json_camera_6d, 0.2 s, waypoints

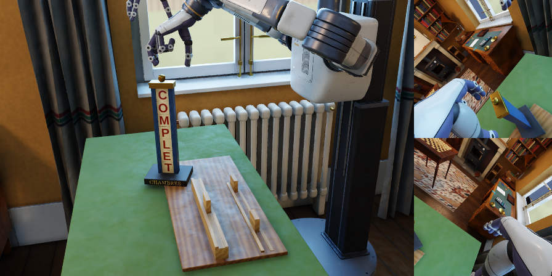R -174 -379 1254, 3 92 39, -98 11 -18, 96, tips 15 -12 123, 21 106 124, 4 106 125, -13 107 122, -28 104 102. L -95 -206 1083, -3 92 39, 99 7 -9, 70, tips 15 -4 124, 23 -90 125, 7 -89 125, -10 -40 64, -21 -39 58. Camera 607, -3 -92 -39
{"right": {"position": [-0.174, -0.379, 1.254], "rotation": [0.214, 0.376, -0.902, -0.976, 0.114, -0.184], "gripper": 0.096, "thumb": [0.015, -0.012, 0.123], "index": [0.021, 0.106, 0.124], "middle": [0.004, 0.106, 0.125], "ring": [-0.013, 0.107, 0.122], "little": [-0.028, 0.104, 0.102]}, "left": {"position": [-0.095, -0.206, 1.083], "rotation": [0.112, -0.381, 0.918, 0.993, 0.070, -0.092], "gripper": 0.070, "thumb": [0.015, -0.004, 0.124], "index": [0.023, -0.090, 0.125], "middle": [0.007, -0.089, 0.125], "ring": [-0.010, -0.040, 0.064], "little": [-0.021, -0.039, 0.058]}}

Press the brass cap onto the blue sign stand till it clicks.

{"right": {"position": [-0.173, -0.379, 1.254], "rotation": [0.214, 0.377, -0.901, -0.976, 0.113, -0.185], "gripper": 0.096, "thumb": [0.015, -0.012, 0.123], "index": [0.021, 0.106, 0.124], "middle": [0.004, 0.106, 0.125], "ring": [-0.013, 0.107, 0.122], "little": [-0.028, 0.104, 0.102]}, "left": {"position": [-0.046, -0.205, 1.051], "rotation": [0.112, -0.382, 0.917, 0.993, 0.068, -0.093], "gripper": 0.070, "thumb": [0.015, -0.004, 0.124], "index": [0.023, -0.090, 0.125], "middle": [0.006, -0.089, 0.125], "ring": [-0.010, -0.040, 0.065], "little": [-0.021, -0.039, 0.059]}}
